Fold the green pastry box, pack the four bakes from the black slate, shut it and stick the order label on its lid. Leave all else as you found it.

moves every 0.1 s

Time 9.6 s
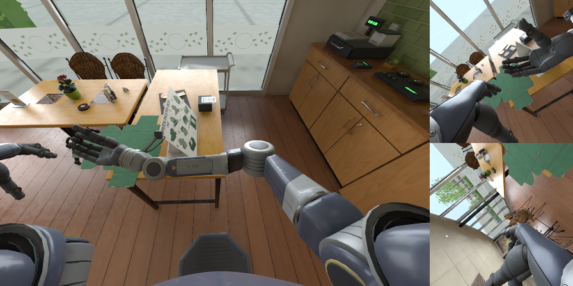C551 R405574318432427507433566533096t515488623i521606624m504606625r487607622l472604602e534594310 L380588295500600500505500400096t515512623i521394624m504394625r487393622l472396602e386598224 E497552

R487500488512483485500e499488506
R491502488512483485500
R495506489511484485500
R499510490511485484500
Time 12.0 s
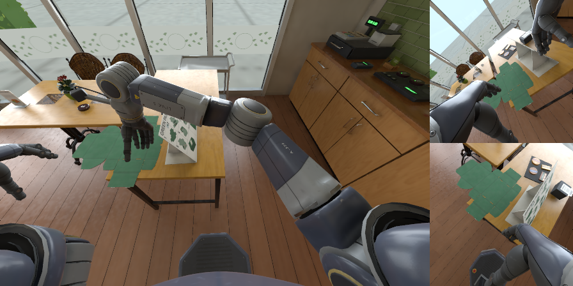C552 R433597321491582444481554582096t515488623i521606624m504606625r487607622l472604602e520560314 L380588295500600500505500400096t515512623i521394624m504394625r487393622l472396602e386598224 E497552

R508489507511491492500e488490495
R507489505510493492500e490489494
R507491504508494493500e491493494
R506492503506495495500
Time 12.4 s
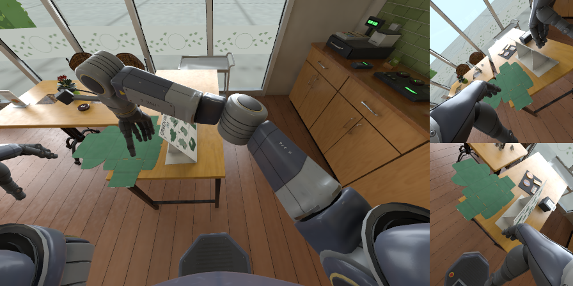C552 R437593324506589455477545586096t515488623i521606624m504606625r487607622l472604602e516555312 L380588295500600500505500400096t515512623i521394624m504394625r487393622l472396602e386598224 E497552

R505493502504496496500
R504494501503498497500
R503497500502499498500
hold
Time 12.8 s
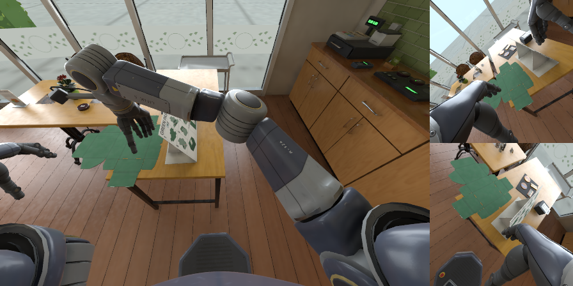C552 R438591325511590459476543587096t515488623i521606624m504606625r487607622l472604602e514553311 L380588295500600500505500400096t515512623i521394624m504394625r487393622l472396602e386598224 E497552

hold
R501499499
hold
B500498501
B502494504
B503488509
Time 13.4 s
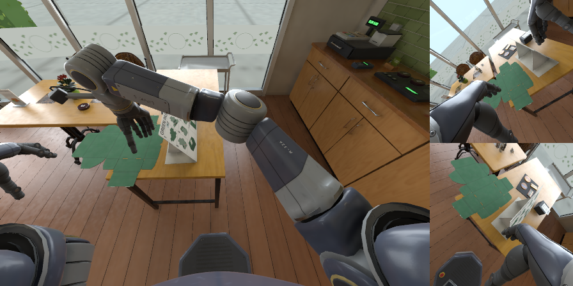C552 R438591325512590459476543587096t515488623i521606624m504606625r487607622l472604602e515553311 L380588295500600500505500400096t515512623i521394624m504394625r487393622l472396602e387598224 E497552

B505482513
B506477517
B508472520
B509467524
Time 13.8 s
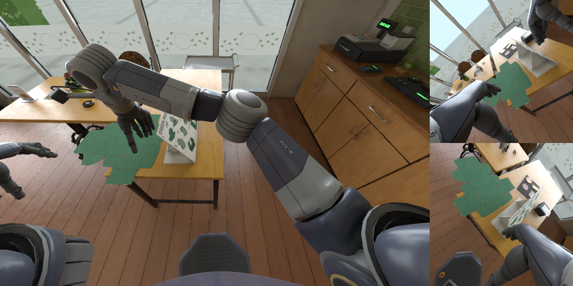C551 R438591325511590459476543587096t515488623i521606624m504606625r487607622l472604602e515553311 L380588295500600500505500400096t515512623i521394624m504394625r487393622l472396602e386598225 E497552

B511462528
B512458531
B514454534
B515450537
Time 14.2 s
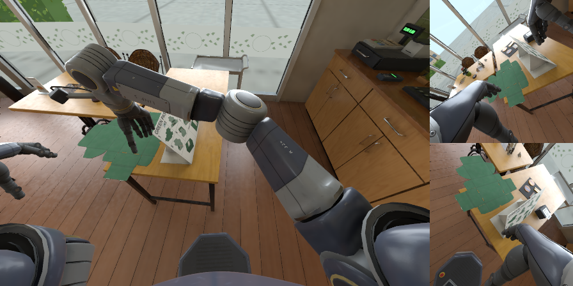C551 R438591325511590459476543587096t515488623i521606624m504606625r487607622l472604602e515553311 L380588295500600500505500400096t515512623i521394624m504394625r487393622l472396602e386598225 E497552

B516446539
B517442542
B518440544
B519438546
